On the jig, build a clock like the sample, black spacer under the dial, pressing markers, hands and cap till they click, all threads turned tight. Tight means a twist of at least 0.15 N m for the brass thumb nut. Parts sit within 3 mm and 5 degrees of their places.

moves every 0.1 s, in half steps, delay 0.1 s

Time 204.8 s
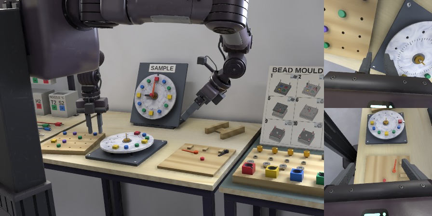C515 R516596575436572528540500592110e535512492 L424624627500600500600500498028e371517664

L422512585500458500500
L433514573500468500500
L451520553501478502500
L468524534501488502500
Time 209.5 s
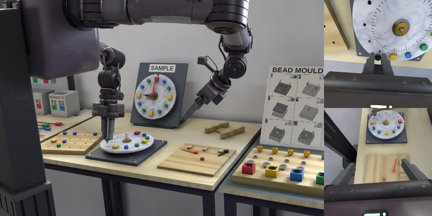C515 R517596575436572528540500592110e535512491 L443626605489597481588500453014e402524662

hold
hold
hold
hold
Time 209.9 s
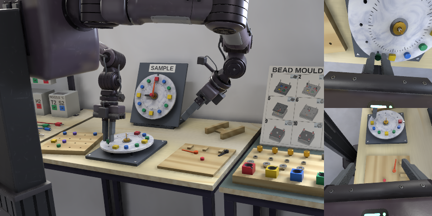C515 R517596575436572528540500592110e535512491 L443626605490598480588500453014e402524662

hold
hold
L496500501
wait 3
L499504498
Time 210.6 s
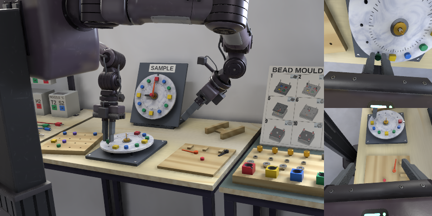C515 R517596575436572528540500592110e535512492 L443626605490598481588500453014e402524662

L499510498
L496510498
L497508500
L500506503
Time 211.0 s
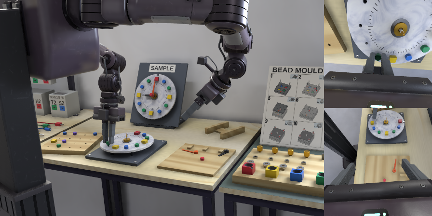C515 R517596575436572528540500592110e535512492 L443629605490598481588500453014e402525662

L499502506502500499500
L500500503511500494500
L498502501522500489500
L497502500525500487500
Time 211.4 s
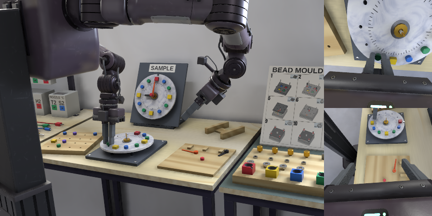C515 R517596575436572528540500592110e535512492 L443629605494599489588500453014e403525661

L499502498523500487500
L500500500515500493500
L498500501506500498500
hold
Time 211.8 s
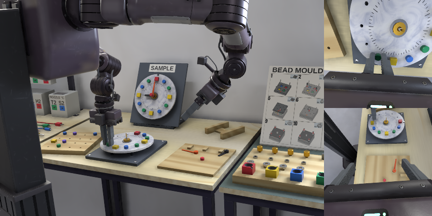C515 R517596575436572528540500592110e535512492 L443630605499600500588501453014e406527660

hold
L497510500
L497518500
L498518501
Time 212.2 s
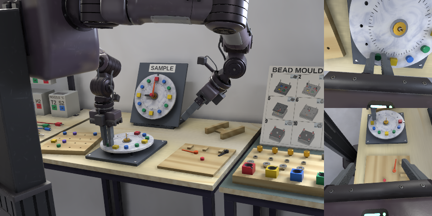C515 R517596575436572528540500592110e535512492 L443630605500600500588500453014e406527660

L498516501
L498508501
L498502501500500500512
L498498501
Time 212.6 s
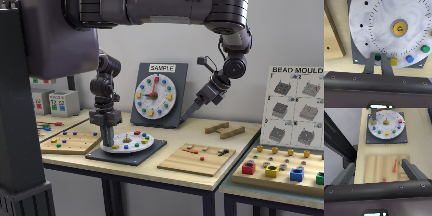C515 R517596575436572528540500592110e535512492 L443630605499600500588501453014e406527660

hold
hold
hold
hold
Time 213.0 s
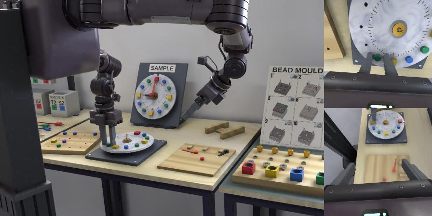C515 R517596575436572528540500592110e535512492 L443630605500600501588501453026e406527660

hold
hold
L497484500
L495472504499498498500
L488472520499494498500
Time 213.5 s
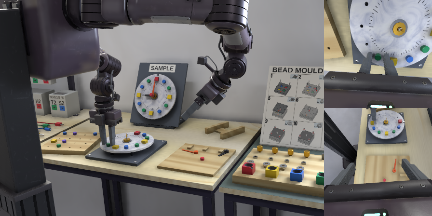C515 R517596575436572528540500592110e535512492 L443628605500600500588500453026e405525661

L479478543500488500500e457470517
L469484564500476500500e436466519
L462490580500466500500
L458496591500458500500
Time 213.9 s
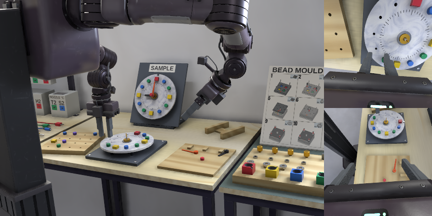C515 R517596575436572528540500592110e535512492 L438623616500600500594500466026e390519665

L455500596500450500500
L456504598500448500500
L458506597500450500500
L460512587500458500500
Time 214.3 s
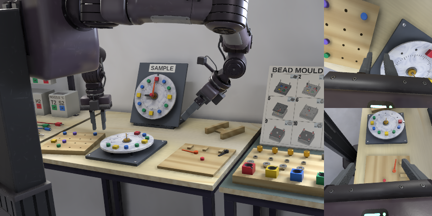C515 R516596575436572528540500592110e535512492 L429624638500600500600500503026e369515664

L464516573500468500500
L476520553500478500500e486496496
L485522533501488502500
L494514515
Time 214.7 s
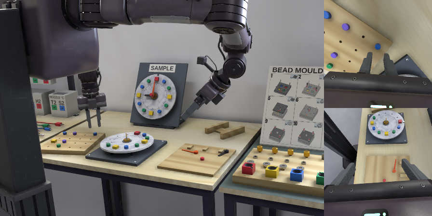C515 R516596575436572528540500592110e535512492 L423628652500600499597500525026e364514663

L497504503
L499498498502500499500
hold
L497502497
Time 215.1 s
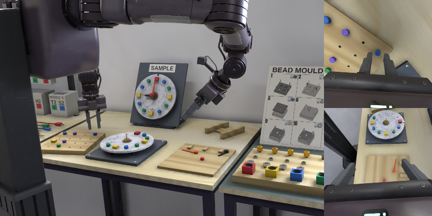C515 R517596575436572528540500592110e535512492 L422629654500600500597500526026e363514662

L497514497
L499526498
L499528498
L500520497
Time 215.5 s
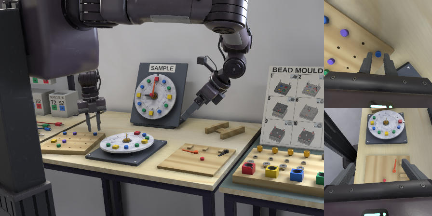C515 R517596575436572528540500592110e535512492 L422633653500600500597500526026e365516663

L499510498
hold
hold
L499498498500500500474
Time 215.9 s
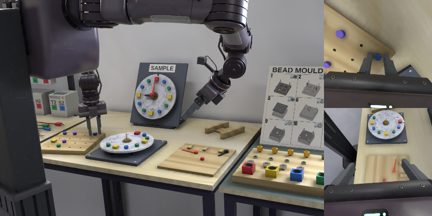C515 R516596575436572528540500592110e535512492 L422635653500600500597500526026e366517663

hold
hold
hold
hold
hold
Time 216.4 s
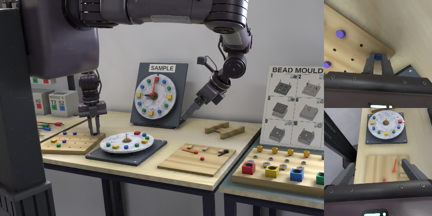C515 R517596575436572528540500592110e535512492 L422635653500600500597500526015e366517663

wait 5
L499500496
hold
hold
L499486498
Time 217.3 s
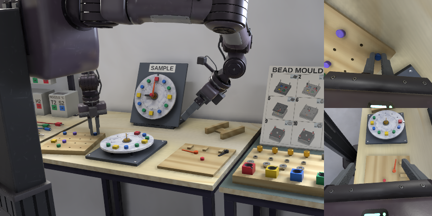C515 R517596575436572528540500592110e535512492 L422635653500600500597500526014e366517663

L499470496
L504456486497508500500
L512448470494518502500
L524452441491532505500
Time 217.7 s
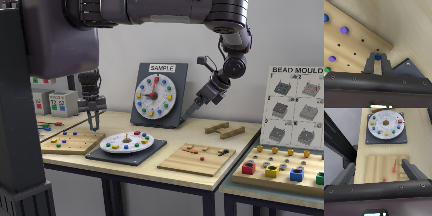C515 R516596575436572528540500592110e535512492 L424627650499600498598501519014e364514663

L538462417488548505500e561492517
L547476400483560504500
L549488390480562504500
L544502396480556501500
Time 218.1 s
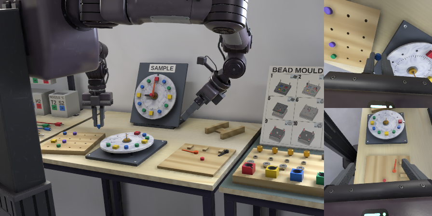C515 R517596575436572528540500592110e535512492 L433621629493599487597504477014e381515666

L537514413483544498500
L526524437489528499500
L515526462493516498500
L505518483
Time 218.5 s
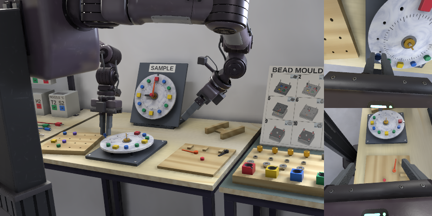C515 R517596575436572528540500592110e535512492 L440626614489597480589501454014e395520664

L499506496
hold
hold
L497504500
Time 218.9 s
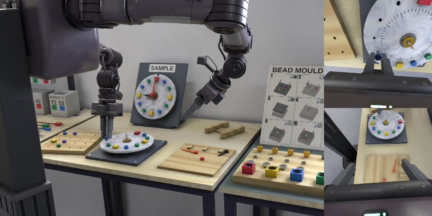C515 R517596575436572528540500592110e535512492 L440626614490597480588500453014e395521664

L496510501
L494512499
L497508500
L500504503
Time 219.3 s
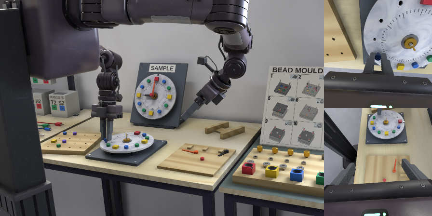C515 R517596575436572528540500592110e535512492 L440629614489597480588500453014e395522664

L502504506502502499500
L501504504513500494500
L500504503524500488500e510498500
L496502498525500487500
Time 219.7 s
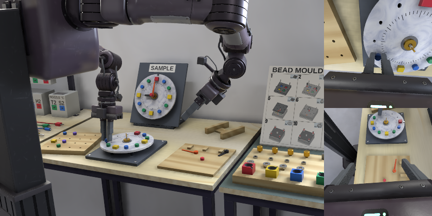C515 R517596575436572528540500592110e535512492 L440629614493599489588500453015e396522664

L497500497524500485500
L497500497515500490500
hold
hold
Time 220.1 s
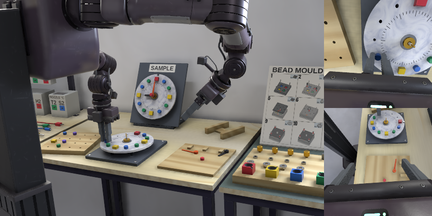C515 R517596575436572528540500592110e535512492 L440629614501600501588500453014e397523663

L497510500
L497520500
L497518500
hold
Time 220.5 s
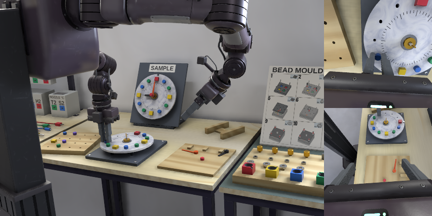C515 R516596575436572528540500592110e535512492 L440630614501600501588500453014e398523663

L499510498
L497502500498500501512
L499500498
L499498498
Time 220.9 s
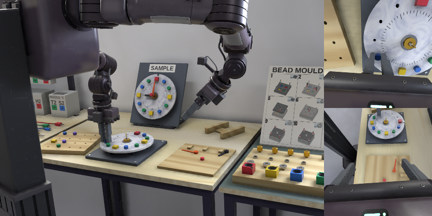C515 R517596575436572527540500592110e535512492 L440630614500600500588500453021e398523663

hold
hold
hold
hold
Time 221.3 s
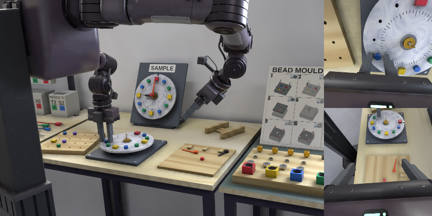C515 R517596575436572528540500592110e535512491 L440630614500600500588500453026e398523663

hold
hold
L497486500
L494472502500500500504
L473470512500498500500
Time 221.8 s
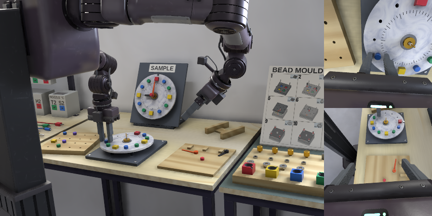C515 R517596575436572528540500592110e535512492 L440629614500600500588500453026e397523663

L447476523500496500500
L421486533500492500500e404474509
L403492543500490500500e379470498
L392496547500486500500e355466484
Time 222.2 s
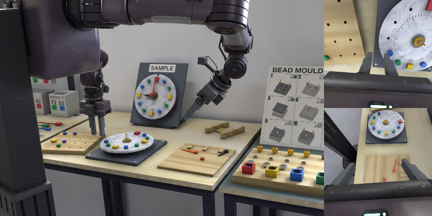C515 R517596575436572528540500592110e535512492 L427623620500600500590500457030e376516665

L384498548500484500500
L384504548500484500500
L384508548500486500500
L393512546500488500500
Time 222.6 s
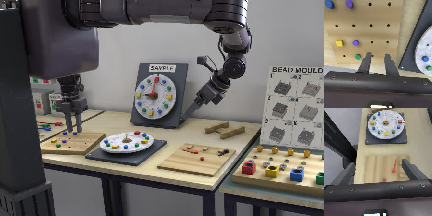C515 R516596575436572528540500592110e535512492 L402624631500600500595500468030e341509652

L411516539500490500500
L434520530501494502500e462484466
L457522520501496502500e487490490
L479514509e500498500
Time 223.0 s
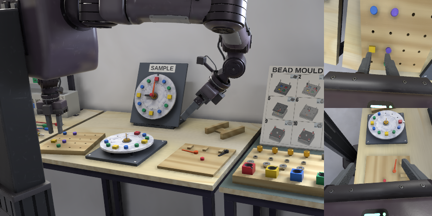C515 R516596575436572528540500592110e535511492 L384628639500600500596500474030e330505642

Le503500503
hold
hold
hold
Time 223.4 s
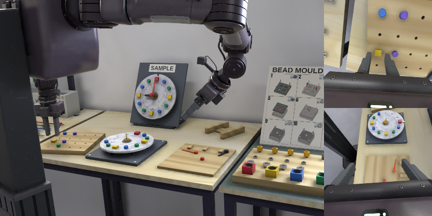C515 R517596575436572527540500592110e535512492 L383629640500600500597500474030e330505642

L499500498
L499508498
L499522498
L500528497
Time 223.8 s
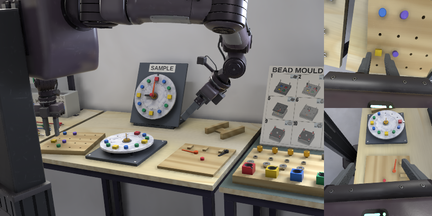C515 R516596575436572528540500592110e535512492 L383630640500600500597500474030e331506643

L500526497
L499516498
hold
hold
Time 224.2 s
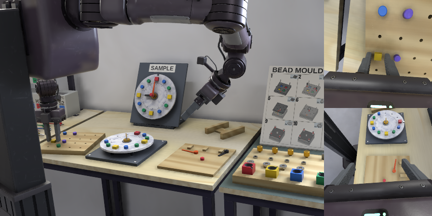C515 R516596575436572527540500592110e535512492 L383635640499600500597500474030e334508646

L497498497502500499470
L499500498
hold
hold
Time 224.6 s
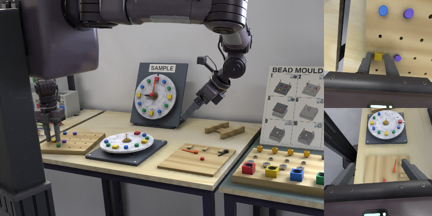C515 R516596575436572528540500592110e535512492 L383635640500600500597500474030e334507646

hold
hold
hold
hold
L499486498
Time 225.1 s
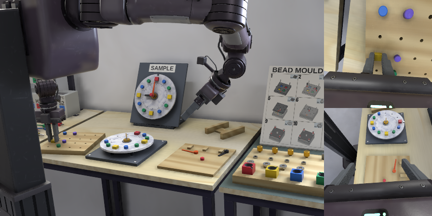C515 R516596575436572528540500592110e535512492 L383635640500600500597500474017e334507646

L500470497
L512458495498502501500
L528454490496504501500
L551458484494506502500
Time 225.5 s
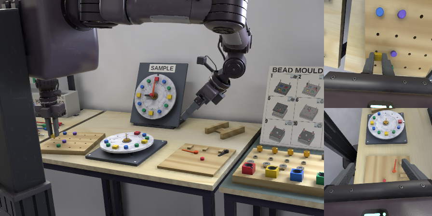C515 R516596575436572528540500592110e535512492 L386627639500600499596500473017e331506643

L573464479493508504500
L592470476491510505500
L602478473489512506500
L604488469489512506500
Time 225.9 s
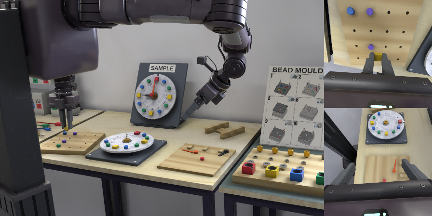C515 R517596575436572527540500592110e535512492 L405621634496600492594501465017e347511656

L604494469488512505500
L603498468487512503500
L601504469488512502500
L591514472491510502500
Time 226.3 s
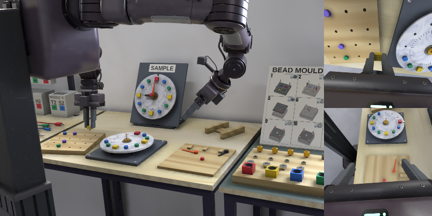C515 R517596575436572528540500592110e535512492 L429620627492598484590501457017e374518664

L576520476493508501500
L554524484496504501500
L531526490497502500500
L512516495
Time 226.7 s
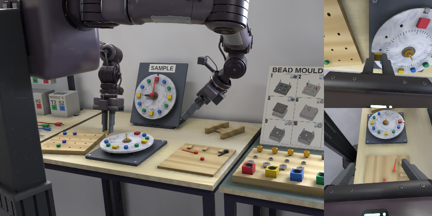C515 R517596575436572528540500592110e535512491 L442626623489597480588500453017e390523664

hold
hold
hold
L497506500
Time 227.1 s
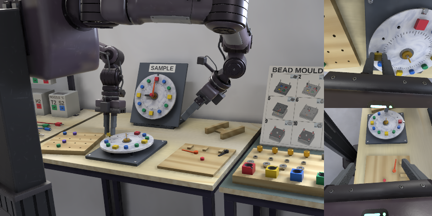C515 R517596575436572528540500592110e535512491 L442626623490597480588500453017e390524664

L496512498
L496510498
L496508498
L498506501
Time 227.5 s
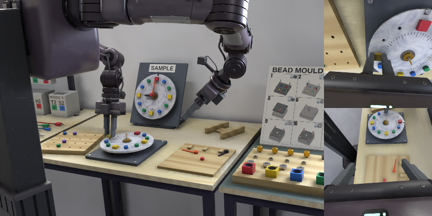C515 R517596575436572528540500592110e535512492 L442629623490597480588500453017e390525663

L499504506503500500500
L499504506513500494500
L498506501522500489500
L497502497525500487500
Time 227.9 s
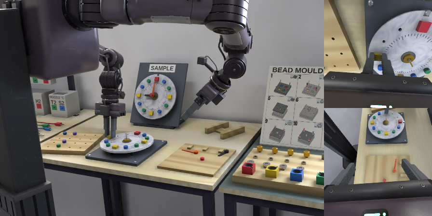C515 R517596575436572528540500592110e535512492 L442629624493599489588501453017e390525663

L497502497523500487500e500500500
L497500497514500491500
hold
hold
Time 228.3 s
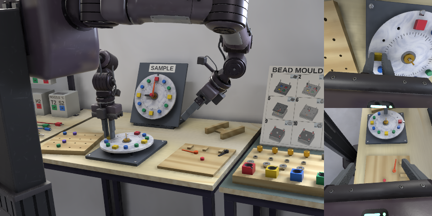C515 R517596575436572528540500592110e535512492 L442630623500600500588500453017e390525663

hold
L499510498
L497520500
L497520500
hold
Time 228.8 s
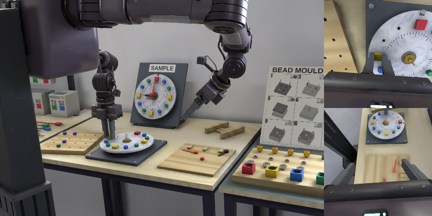C515 R516596575436572528540500592110e535512492 L442630623500600501588500453017e390525663

L499510498
L499504498500500500511
L499500498
hold
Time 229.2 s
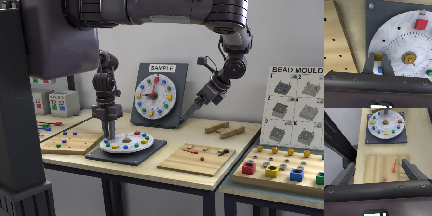C515 R517596575436572527540500592110e535512492 L442630623500600501588501453017e390525663

hold
hold
hold
hold
hold
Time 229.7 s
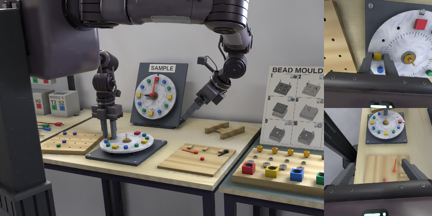C515 R517596575436572528540500592110e535512492 L442630623500600501588500453028e390525663

hold
L497484500
L494472502500498500500
L479472512500494500500
L460478527500488500500
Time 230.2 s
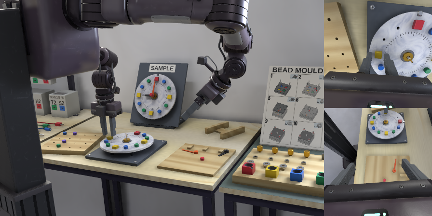C515 R517596575436572528540500592110e535512492 L440626625500600501589500455028e387523664

L440484541499476498500
L427490550499464498500
L416494558500454500500
L411496562500448500500
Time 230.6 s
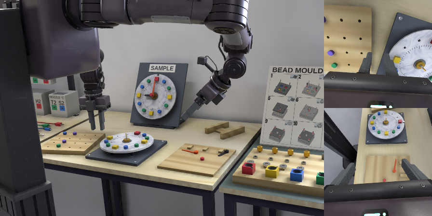C515 R516596575436572528540500592110e535512492 L425623636500600500598500479028e365518662

L411500562500442500500
L410502561500440500500
L411506562500444500500
L413508561500448500500
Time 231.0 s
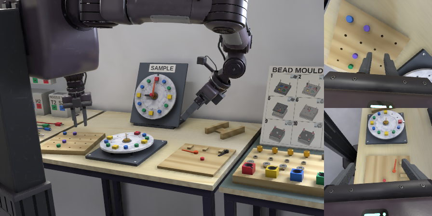C515 R516596575436572528540500592110e535512492 L408623648500600500598500518028e348512656

L421512555500456500500
L433514547500466500500
L450520533501478502500
L468520521501488502500
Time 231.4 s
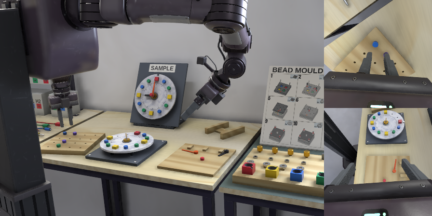C515 R516596575436572528540500592110e535512492 L391627661500600500587500549028e336507648

L485512507
L496502501500500500500
hold
hold
hold
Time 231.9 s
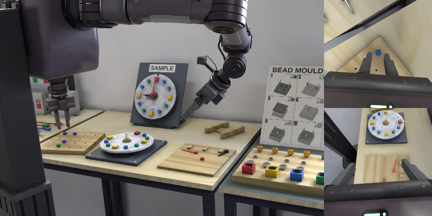C515 R516596575436572528540500592110e535512492 L389629662500600500587500550028e336507648

hold
L502500496
hold
L500498497
hold
